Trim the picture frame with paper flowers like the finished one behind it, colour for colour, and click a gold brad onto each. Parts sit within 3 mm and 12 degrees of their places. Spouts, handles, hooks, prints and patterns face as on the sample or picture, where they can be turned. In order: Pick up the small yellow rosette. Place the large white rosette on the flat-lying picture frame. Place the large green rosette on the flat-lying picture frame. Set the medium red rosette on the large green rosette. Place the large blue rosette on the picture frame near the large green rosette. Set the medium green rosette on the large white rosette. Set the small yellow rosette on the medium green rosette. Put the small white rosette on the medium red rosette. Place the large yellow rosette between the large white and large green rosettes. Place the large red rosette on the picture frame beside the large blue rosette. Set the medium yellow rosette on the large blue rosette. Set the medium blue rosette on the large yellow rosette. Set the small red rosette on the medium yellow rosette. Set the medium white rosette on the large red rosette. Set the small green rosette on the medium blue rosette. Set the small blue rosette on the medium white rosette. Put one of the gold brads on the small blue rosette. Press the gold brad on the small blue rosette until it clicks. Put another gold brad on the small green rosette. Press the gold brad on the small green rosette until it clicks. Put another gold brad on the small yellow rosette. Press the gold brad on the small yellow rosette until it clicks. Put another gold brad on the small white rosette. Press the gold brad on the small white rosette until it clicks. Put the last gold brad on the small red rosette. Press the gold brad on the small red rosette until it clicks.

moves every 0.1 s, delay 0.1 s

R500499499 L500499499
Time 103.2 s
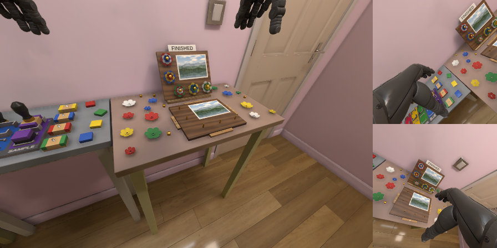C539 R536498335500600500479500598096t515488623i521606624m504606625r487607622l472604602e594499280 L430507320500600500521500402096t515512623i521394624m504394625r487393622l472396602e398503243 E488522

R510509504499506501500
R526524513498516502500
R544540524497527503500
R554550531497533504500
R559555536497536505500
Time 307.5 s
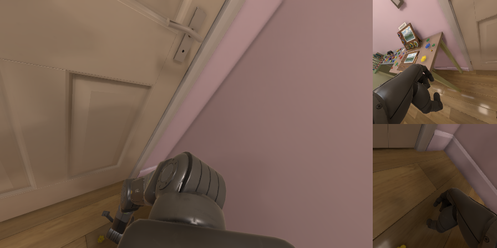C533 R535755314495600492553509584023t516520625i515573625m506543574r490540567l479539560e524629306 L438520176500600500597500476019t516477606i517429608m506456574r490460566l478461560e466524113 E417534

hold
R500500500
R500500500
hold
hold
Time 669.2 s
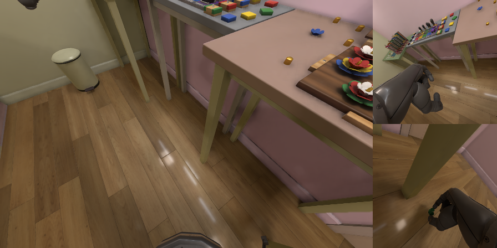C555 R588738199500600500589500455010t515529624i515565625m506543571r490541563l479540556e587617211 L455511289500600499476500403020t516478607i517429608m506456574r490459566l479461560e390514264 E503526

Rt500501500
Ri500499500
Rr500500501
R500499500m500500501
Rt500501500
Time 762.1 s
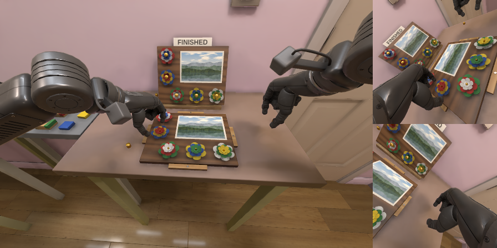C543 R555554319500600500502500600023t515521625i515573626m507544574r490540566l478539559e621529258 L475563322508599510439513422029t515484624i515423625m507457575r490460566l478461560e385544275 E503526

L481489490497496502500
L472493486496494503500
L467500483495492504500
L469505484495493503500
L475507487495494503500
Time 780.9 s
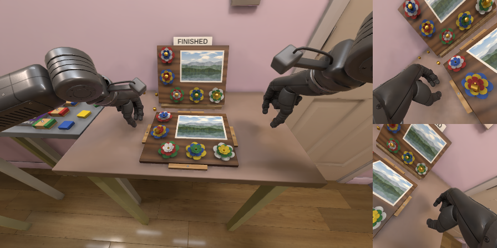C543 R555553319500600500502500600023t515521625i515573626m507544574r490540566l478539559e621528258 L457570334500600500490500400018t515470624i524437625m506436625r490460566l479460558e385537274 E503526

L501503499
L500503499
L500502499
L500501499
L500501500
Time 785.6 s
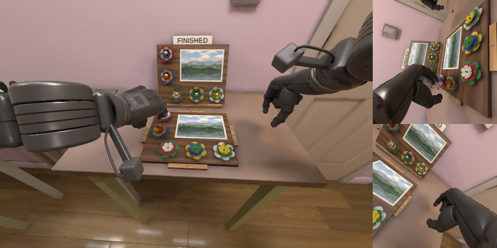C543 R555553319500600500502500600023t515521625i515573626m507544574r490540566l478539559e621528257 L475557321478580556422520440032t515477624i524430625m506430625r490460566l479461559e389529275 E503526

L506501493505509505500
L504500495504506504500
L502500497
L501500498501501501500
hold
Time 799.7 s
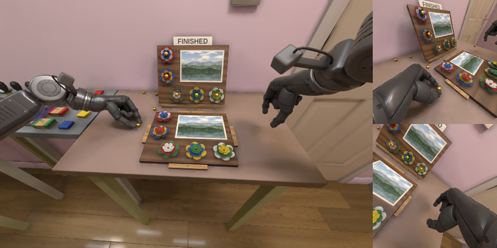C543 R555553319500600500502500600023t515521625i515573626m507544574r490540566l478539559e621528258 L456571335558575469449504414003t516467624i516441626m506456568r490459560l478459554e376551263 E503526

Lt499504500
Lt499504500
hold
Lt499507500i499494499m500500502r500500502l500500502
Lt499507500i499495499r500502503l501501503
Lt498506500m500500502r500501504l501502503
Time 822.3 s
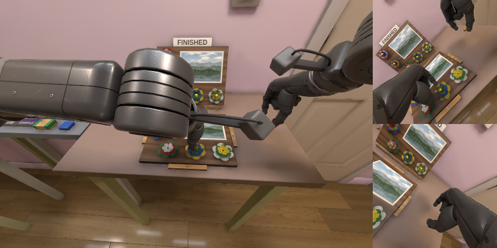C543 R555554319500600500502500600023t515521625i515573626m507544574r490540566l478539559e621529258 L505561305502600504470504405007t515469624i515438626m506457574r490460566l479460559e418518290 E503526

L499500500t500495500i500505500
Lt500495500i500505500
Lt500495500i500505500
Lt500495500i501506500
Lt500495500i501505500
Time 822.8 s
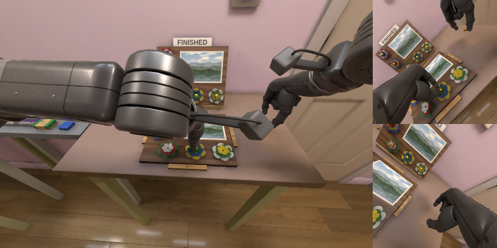C543 R555554319500600500502500600023t515521625i515573626m507544574r490540566l478539559e621529258 L505561305502600504470504405000t515461625i516446626m506457574r490460566l479460559e418519290 E503526

Lt500497499i501504499
Lt500492497i501509497m500500498r500500498l500500498
Lt500495498i500506498m500500497r500500497
L499500499i501505498m500500497r500500497l500500497
Lm500500497r500500497
L499500499m500500497r500499498l501499498
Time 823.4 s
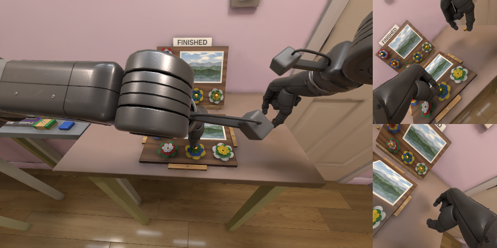C543 R555554319500600500502500600023t515521625i515573626m507544574r490540566l478539559e621529258 L505562305502600504470504405000t515459624i517448626m506457571r490460563l478460557e418519290 E503526

L499500499i501505499
L499501499r500499499
L499502499
L499502499
L499503499
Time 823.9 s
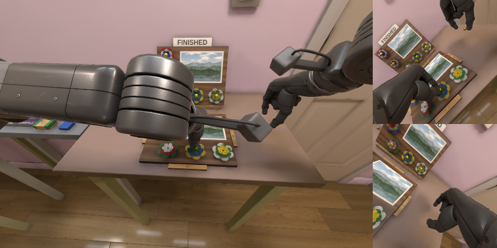C543 R555554319500600500502500600023t515521625i515573626m507544574r490540566l478539559e621529258 L505563305502600504470504405000t515459624i517448626m506457569r490459561l479459555e418519290 E503526

L499503499t501493497i501507497m500499499r500500499l500500499
L499504499m500499498r500499498l500500498
L499506499m500500497
L499507499t501492498i501508497m500500497r500499498
L499507499l500499499
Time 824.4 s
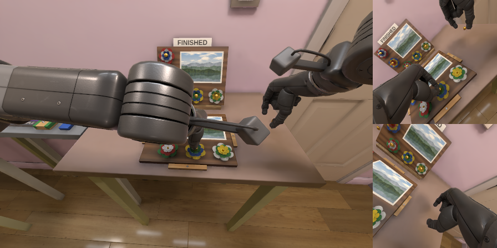C543 R555554320500600500502500600023t515521625i515573626m507544574r490540566l478539559e621529258 L505564306502600505470505405000t515459623i517448625m506456566r490458559l479459553e418520291 E503526

hold
L499507499499500501500
hold
hold
L499504499
L499500499t501495499i501507498
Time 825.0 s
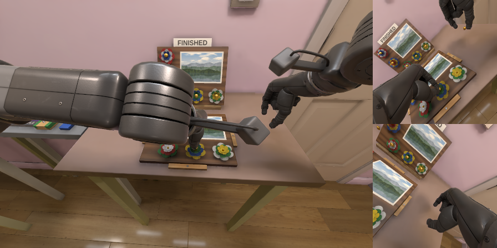C543 R555554320500600500502500600023t515521625i515573626m507544574r490540566l478539559e621529258 L505564306502600504470505405000t514458624i517448626m506456565r490458558l478458552e418520291 E503526

L499497499t500498499i500502499
L499495499t500501500i500499500
L497495498t500505500i499495500m500501504r500501502l500501502
L496496498t501511500i499490500m500500502r500501505l500500503
Lt501516500i499485499m500500506r500500504l500502505
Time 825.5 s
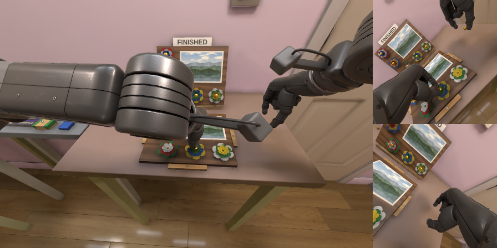C543 R555553319500600500502500600023t515521625i515573626m507544574r490540566l478539559e621529258 L504562305501600504470504405000t515463624i516443626m506456567r490459560l478459554e417519290 E503526

Li499488500m500500505r499500503l500501503
Lt500507500m500500505r500500502
Lm500500503r500500502l500500502
Lm500500502r500500502
L500501499499502500500t500499500i500501500
L502503499497504501500r500501501
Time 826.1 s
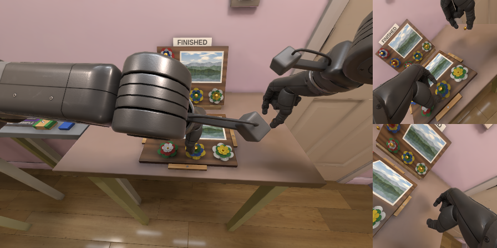C543 R555554319500600500502500600023t515521625i515573626m507544574r490540566l478539559e621529258 L504562305501600504470504405017t515476624i515431626m506456574r490459565l478460559e417520290 E503526

L502505499497504501500r500501501l501501501
L501506499
L499506499e500501500
L499504499
hold
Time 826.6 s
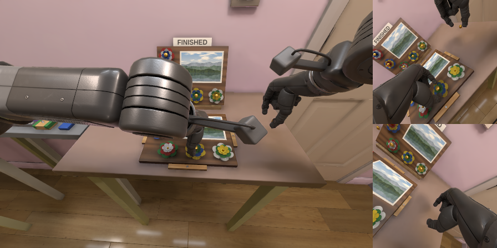C543 R555554319500600500502500600023t515521625i515573626m507544574r490540566l478539559e621529258 L505565305500600501466501406015t515475624i516432626m506456574r490460566l479461560e417521291 E503526

L499500499
L499500499t500498500i500502500
Li500503499l500500499
Lt500498500i500503499m500500498r500500498l500499498
Lt500501500i500501500m500500501r500500501l500499500
Lt500499500i500502500m500500499r500500499l500500499
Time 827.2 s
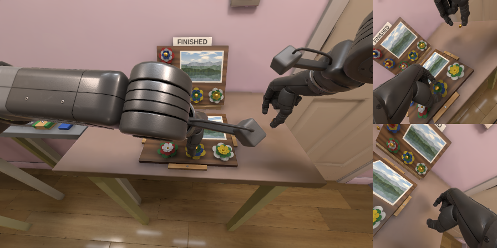C543 R555553319500600500502500600023t515521625i515573626m507544574r490540566l478539559e621529258 L505565305500600501466501406012t515473624i516434625m506456573r490460565l479461559e417521291 E503526

Lm500500499r500500499
Lm500500498r500500498l500500498
Lt500499500i500503500m500500498r500500498
hold
Li499500500m500500502r500500502l500500502
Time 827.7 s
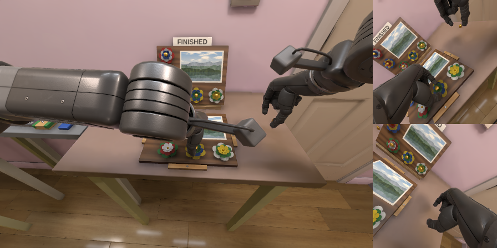C543 R555553319500600500502500600023t515521625i515573626m507544574r490540566l478539559e621529258 L505565305500600501466501406011t515472624i516434626m506456571r490460563l478460557e417521290 E503526

Lr500500502l501501502
L499500499500503500500r500500502l500500502
L499499500500506500500m500500502r500500501
L499499500500508500500l500500501
L499499499500509500500
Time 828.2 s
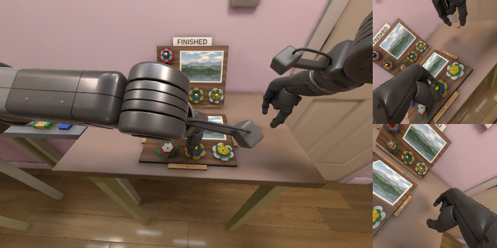C543 R555553319500600500502500600023t515521625i515573626m507544574r490540566l478539559e621529258 L505565305500600501461501408011t515472624i515434626m507457574r490460566l478461559e416522290 E503526

L499499499500509500500
L499499499500507499500
L499499499500504499500
hold
hold
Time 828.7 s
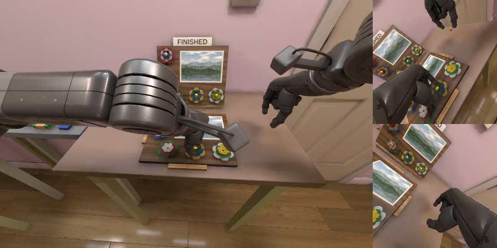C543 R555553319500600500502500600023t515521625i515573626m507544574r490540566l478539559e621529258 L505565305501600500450501413011t515472624i515434626m507457575r490460566l478461560e413524290 E503526

Li500501500
hold
hold
L500498499t500505500i501496499
hold
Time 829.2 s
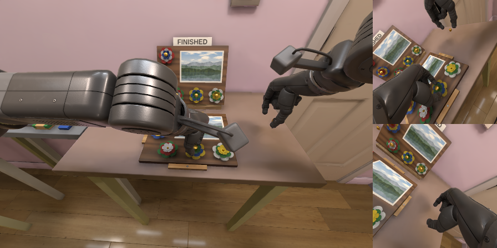C543 R555553319500600500502500600023t515521625i515573626m507544574r490540566l478539559e621529258 L505565305501600500450501413011t515472624i515434626m507457575r490460566l478461560e413524290 E503526

L499497499501499500500i500496500
L499497499501497500500
L500497498502494499500
L500497497503492499500
L500498496504490499500
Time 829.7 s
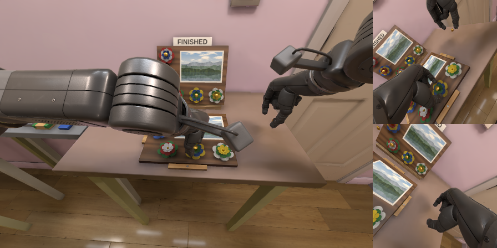C543 R555553319500600500502500600023t515521625i515573626m507544574r490540566l478539559e621529258 L505565305501600502455503411018t515476624i515429625m507457575r490460566l478461560e415522290 E503526

L500499496504490498500
L500500498503493498500
L500500498502496499500
L499501499
L499502499500499500500
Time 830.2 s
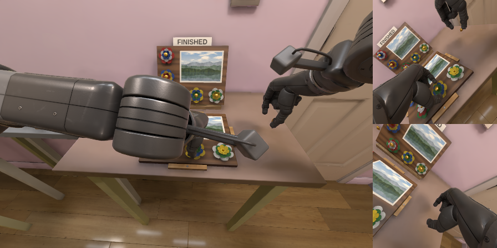C543 R555553319500600500502500600023t515521625i515573626m507544574r490540566l478539559e621529258 L506565304503600508467508406018t515476624i515429625m507457575r490460566l478461560e418521291 E503526

L499503499
Lt500498500i500503500
L499500499501500500500t500497500m500500499l501500499
Lm500500497r500500498l501500498
Lt499500500m499500500r500500501l501500500
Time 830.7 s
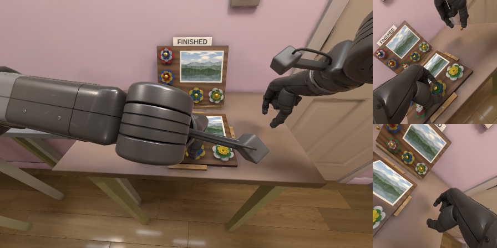C543 R555553319500600500502500600023t515521625i515573626m507544574r490540566l478539559e621529258 L506566304503600508468508406016t515475624i515431625m507457574r490460566l479461560e418521291 E503526

Lt500498500i500503500m500500499r500500499l500500499
L499499500500499500500t500500501i499500500m500500502r500500501l500500501
L500499499500498500500m500500501
L500499499500496500500
L501499499501495500500
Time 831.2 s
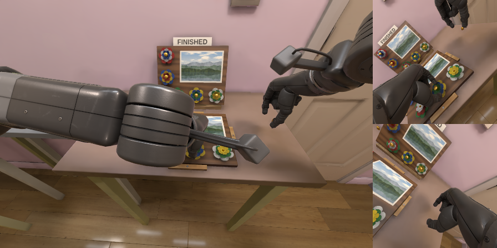C543 R555553319500600500502500600023t515521625i515573626m507544574r490540566l478539559e621529258 L506566304503600508469509405014t515474625i515432625m506457574r490460566l479461559e419521291 E503526

L501499499501495500500t500500499e508494500
L501499499500495500500
L500499499500495499500
L500500499500496500500
L500499499500498500500
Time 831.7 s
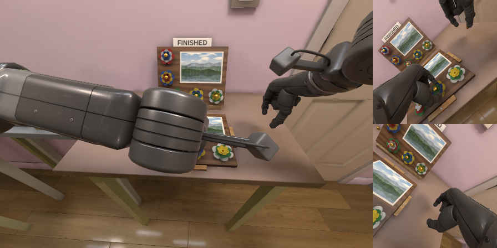C543 R555554320500600500502500600023t515521625i515573626m507544574r490540566l478539559e621529258 L506566304502600509478509403014t515474624i515432625m506457574r490460566l479461560e422519292 E503526

hold
hold
hold
hold
L498499499500502500500
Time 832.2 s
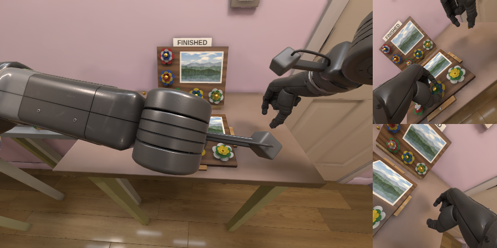C543 R555554320500600500502500600023t515521625i515573626m507544574r490540566l478539559e621529258 L507566304502600509479509403014t515474624i515432625m506457574r490460566l479461560e423519292 E503526

L498499499500504500500
L498499499500506500500
L498499499500506500500
L498499499500506500500
L498499499500505500500
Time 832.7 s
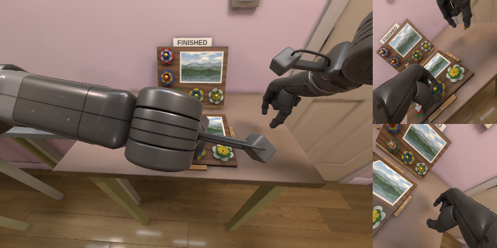C543 R555554320500600500502500600023t515521625i515573626m507544574r490540566l478539559e621529258 L506566304502600509471509405014t515474624i515432625m506457574r490460566l479461560e419520291 E503526

hold
Li500501500
hold
hold
hold
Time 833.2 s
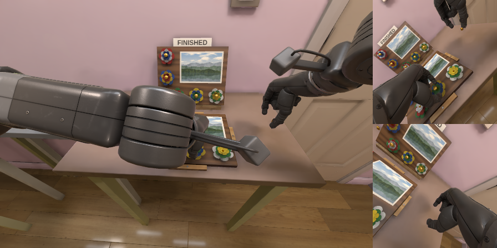C543 R555554320500600500502500600023t515521625i515573626m507544574r490540566l478539559e621529258 L506566304503600509468509406014t515474624i515432626m506457574r490460566l479461560e418521291 E503526

hold
L499499499500497499500
L499499499500493499500
L499499500501492500500
L499499500501492500500t500498500i500502500
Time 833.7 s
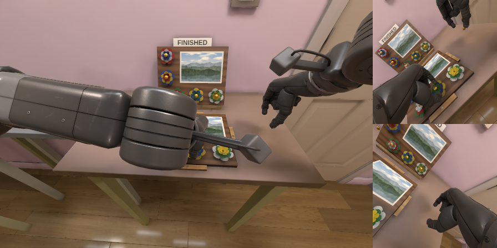C543 R555554320500600500502500600023t515521625i515573626m507544574r490540566l478539559e621529258 L506566304503600509474509404014t515474624i515432626m506457574r490460566l479461560e420520291 E503526

L498499499501494500500i501504499m500500499r500500499l500500499
Lm500500498r500500498l500500498
Lt500498500m500500497
Lr500499498l500499498
L500500498
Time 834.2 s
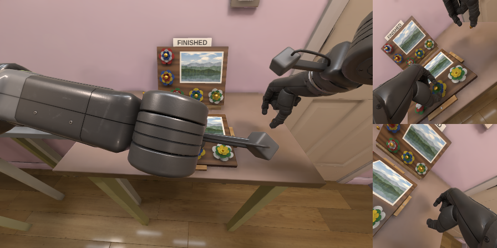C543 R555554320500600500502500600023t515521625i515573626m507544574r490540566l478539559e621529258 L505566304502599510480510403012t515473624i516434625m506457572r490460564l479461558e422519292 E503526

L500500498500501500500m500500499
L500500498500502500500
L500499499500502500500r500500499
L500499499500502500500
L500499498
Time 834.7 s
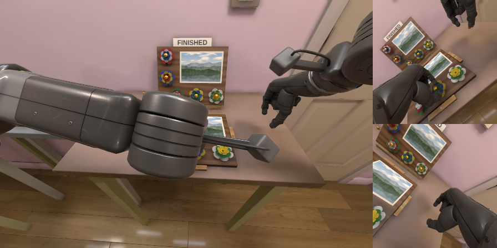C543 R555554320500600500502500600023t515521625i515573626m507544574r490540566l478539559e621529258 L506566304502599510478510403012t515472624i516434625m506457571r490459563l478460557e422519292 E503526

hold
hold
hold
L500500499500501500500
hold
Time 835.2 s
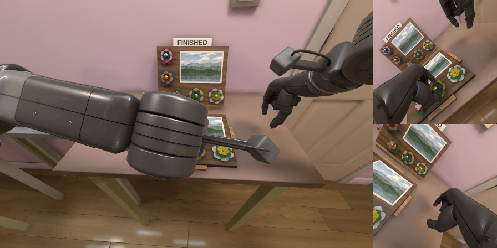C543 R555554319500600500502500600023t515521625i515573626m507544574r490540566l478539559e621529258 L506566304502599510477510403011t515472624i516434625m506457571r490459562l478460557e422519292 E503526

L500500499
L500499499
hold
L500499499
hold
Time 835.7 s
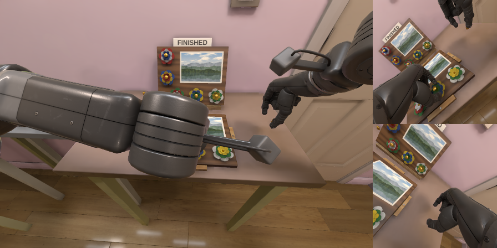C543 R555554320500600500502500600023t515521625i515573626m507544574r490540566l478539559e621529258 L507566304502599510476510403011t515472624i516434625m506457570r490459562l478460557e422519292 E503526

hold
hold
hold
Lt500501500i499501500
L499498499t500505500i499496500m500500502r500500502l500501501
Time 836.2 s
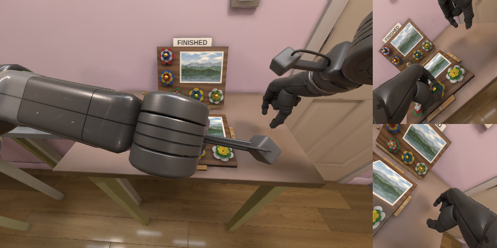C543 R555554320500600500502500600023t515521625i515573626m507544574r490540566l478539559e621529258 L507566304502599510476510403011t515472624i516435625m506457570r490459562l478460557e422519292 E503526

L499498499500501500500t500510500i499490500l500500502
L498498499t500511500i500489500m500500502
L497498499501501499500m500500502r500500502l500500502
L496499499502502499500
L495501499502502499500
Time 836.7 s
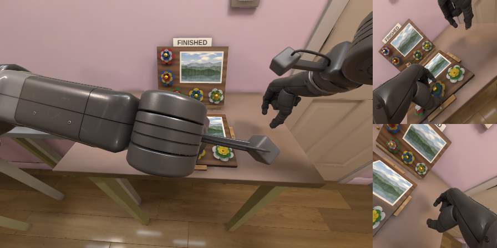C543 R555554320500600500502500600023t515521625i515573626m507544574r490540566l478539559e621529258 L506566304502599510475511404027t515483624i515424625m506457573r490459565l478460559e421520292 E503526

L495502499501502499500
L496502499501502500500l501500500
L498502499
hold
L499501499
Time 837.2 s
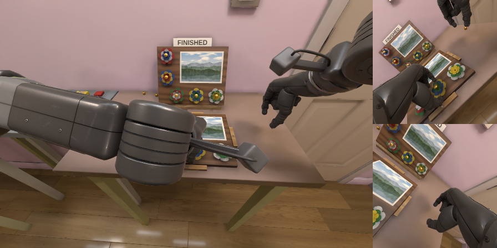C543 R555554320500600500502500600023t515521625i515573626m507544574r490540566l478539559e621529258 L505567304503599513472513405029t515484624i515423625m506457574r490459566l479461560e419521291 E503526

L499501499
Lt500497500i500502500
L499500499501500499500l500500499
Lt500498500l500501500e497498499
Lt500497500i500502500
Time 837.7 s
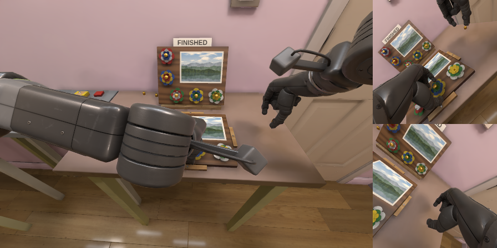C543 R555554320500600500502500600023t515521625i515573626m507544574r490540566l478539559e621529258 L505568304504599513472514405026t515482624i515424625m506457574r490459566l479461559e418521291 E503526

Li500502500m500500498r500500498l500500499
L498499500i500502500l500499498
L497499500501501500500t500501500i500499500m500500501r500501501l500500501
L497499500501502500500t500501500i500499500r500500502l500500501
L497499500t500499500i500500501
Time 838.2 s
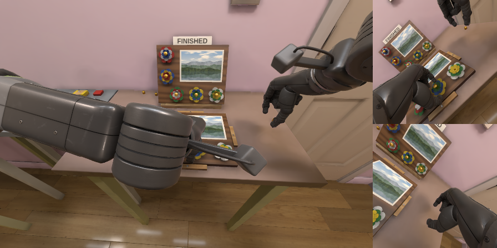C543 R555553319500600500502500600023t515521625i515573626m507544574r490540566l478539559e621528258 L504567304504599514471514405024t515481624i515426625m506457573r491460565l479461559e417520290 E503526

L497499500500501500500t500497500i500503500m500500499r500500499l500500499
L497500500501501499500m500500498r500500498l500500498
Lt500499500i500501500m500499500r499500500l500500501
L497499499
hold
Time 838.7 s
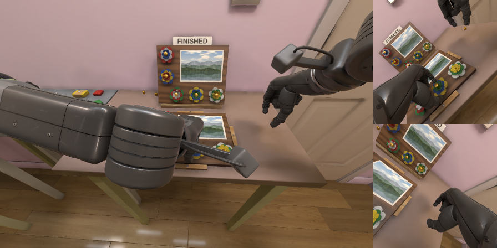C543 R555553319500600500502500600023t515521625i515573626m507544574r490540566l478539559e621528258 L503567304505599515470515406023t516480624i515427625m506457573r490460565l478461558e416521290 E503526

Lt499500500m500500501
hold
hold
hold
hold
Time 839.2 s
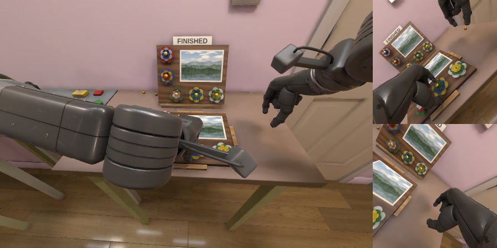C543 R555553319500600500502500600023t515521625i515573626m507544574r490540566l478539559e621528258 L503567304505599515470515406023t515480624i515427626m506456574r490460566l478461560e415521290 E503526

hold
hold
hold
hold
hold
